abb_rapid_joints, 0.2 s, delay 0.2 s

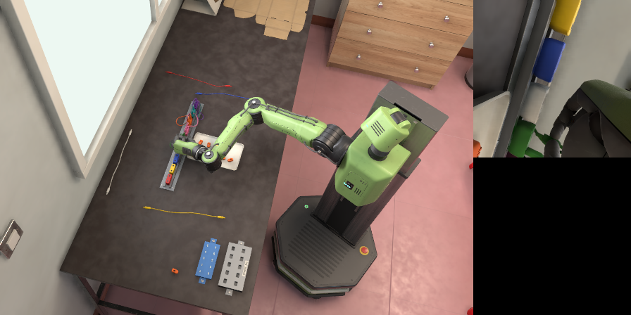R joints -9 74 98 -98 20, 327 -690 62, -62 -72 -31, 76 -65 -3, 0, tips 19 38 106, 19 56 107, 7 45 63, -10 43 56. Torso joints 497. Base. Camera 1098 119 1669, -45 -30 -84, -65 76 7
MoveAbsJ [-9.4,74.3,98.0,-97.6,19.5], vmax, fine, tool0;
g_MoveTo 0.0;
Set_thumb [18.6,38.3,105.8];
Set_index [18.8,55.6,107.4];
Set_middle [6.7,44.9,62.7];
Set_ring [-9.9,42.9,55.5];
Set_torso [497.3];
Set_base [0.0,0.0,0.0];

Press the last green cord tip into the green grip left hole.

MoveAbsJ [-8.4,74.2,97.9,-98.6,18.8], vmax, fine, tool0;
g_MoveTo 0.1;
Set_thumb [19.7,46.8,100.9];
Set_index [20.7,46.6,101.4];
Set_middle [6.7,45.4,62.1];
Set_ring [-9.9,43.9,54.5];
